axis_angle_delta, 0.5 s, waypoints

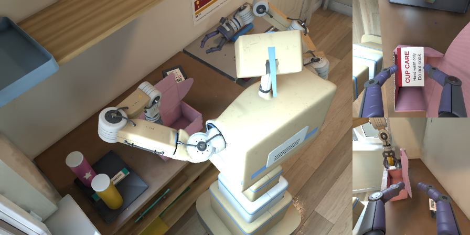R 469 -88 369, 9 93 -36, 100 -8 4, 28, tips 0 -23 146, 0 22 146. L 334 304 168, 7 -1 -100, 95 31 6, 56, tips 0 36 146, 0 -37 147. Base. Camera -414 550 1259, 56 -26 -79, -56 -82 -12

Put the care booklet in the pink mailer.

right position: 0.0 -0.2 0.0; rotation: 0.91 -0.41 0.02 0.1; thumb: 0.0 0.0 0.0; index: 0.0 0.0 0.0
left position: 4.4 -10.6 -0.1; rotation: 0.85 0.40 -0.35 20.1; gripper: 4.2; thumb: 0.0 -0.2 0.0; index: 0.0 0.4 0.0
base: 0.0 0.0 0.0
